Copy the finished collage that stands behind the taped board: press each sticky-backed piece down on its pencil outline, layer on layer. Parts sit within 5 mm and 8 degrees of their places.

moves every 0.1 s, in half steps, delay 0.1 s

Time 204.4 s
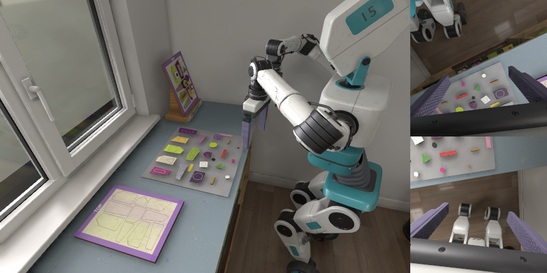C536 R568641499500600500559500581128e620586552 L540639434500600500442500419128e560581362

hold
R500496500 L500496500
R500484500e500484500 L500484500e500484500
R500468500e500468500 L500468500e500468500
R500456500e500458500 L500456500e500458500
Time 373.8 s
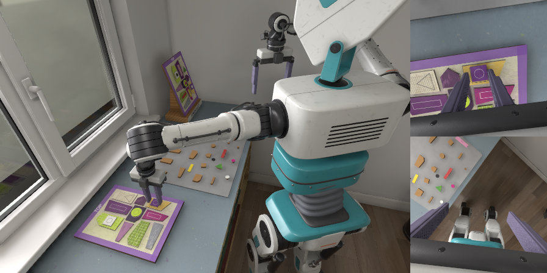C536 R563614483500600500598500520128e637559487 L438702412500600500595500469040e461584361

hold
hold
hold
hold
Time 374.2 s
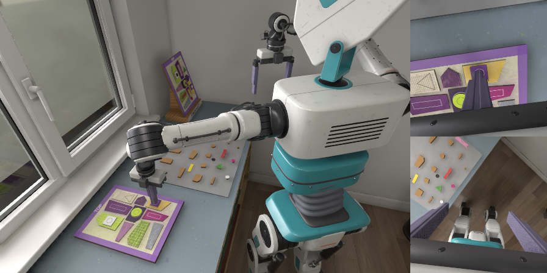C536 R563614483500600500598500520128e637559487 L438702412500600500595500469000e461584361

L500506500
L500512500
L500516500
L502516501
L502516501
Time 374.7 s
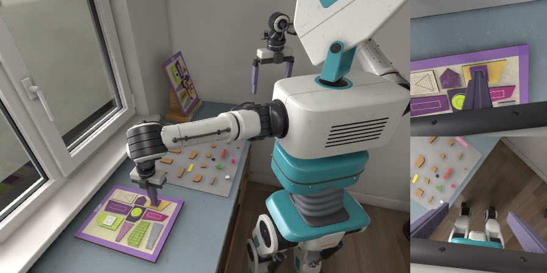C536 R564614483500600500598500520128e637559487 L438703412500600500595500469000e461585361

hold
hold
hold
L502498501
L503482503500498500532
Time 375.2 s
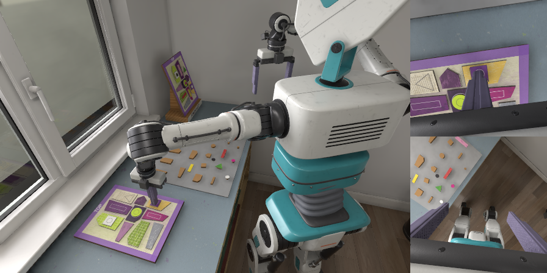C536 R564614483500600500598500520128e637559487 L438703412500600500595500469000e461585362

L510470515500492500500
L523470530500486500500
L536480554500480500500
L551490575500474500500
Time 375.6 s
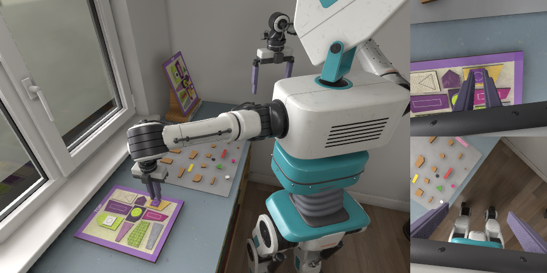C536 R564614483500600500598500520128e637559487 L440698415500600500597500475028e462584360

L557496583500470500500
L559496584500468500500
L561496584500466500500
L560496586500466500500
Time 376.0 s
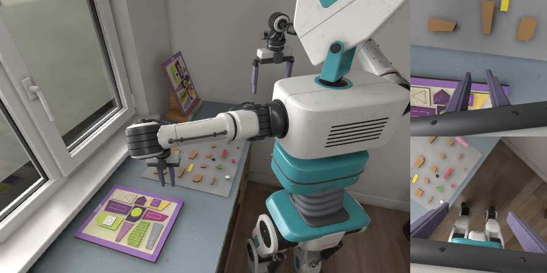C536 R563614483500600500598500520128e637559487 L453696433500600500600500497032e457589369

L560496586502468499500
L560498586502468499500
L558498586500468500500
L558498586500468500500e496536586
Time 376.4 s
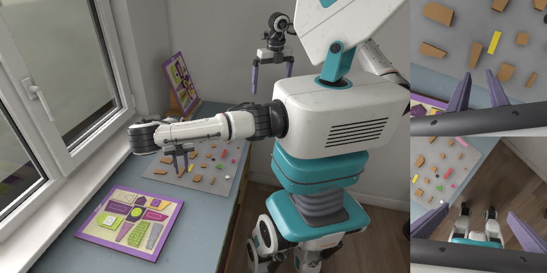C536 R563614483500600500598500520128e637559487 L464696449500600500598500519032e453598384

L559500584500468500500e501528588
L561500584500468500500e508530588
L561500584500468500500e515532590
L561502584500468500500
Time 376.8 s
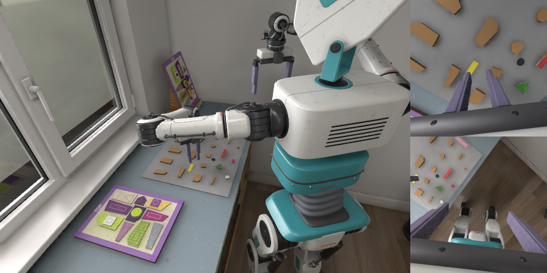C536 R563614483500600500598500520128e637559487 L480695471500600500589500545032e454605404

L558502586502468501500
L558502586502468501500
L558502586502468501500
L560504586502468501500
